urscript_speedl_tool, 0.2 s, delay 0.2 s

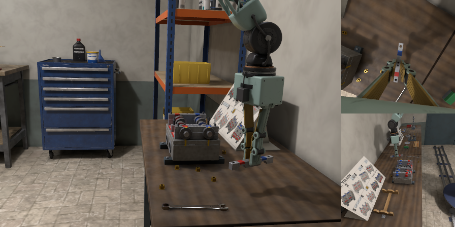R 252 326 865, 2 100 0, 42 -1 -91, 15. Base. Camera 427, 1 23 97, 100 -3 0

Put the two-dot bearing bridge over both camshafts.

speedl(in_tool([-0.028, -0.177, -0.151, 0.01, -0.03, 0.19]), a=5)
rq_move(254)
set_base([0.000, 0.000, 0.00])
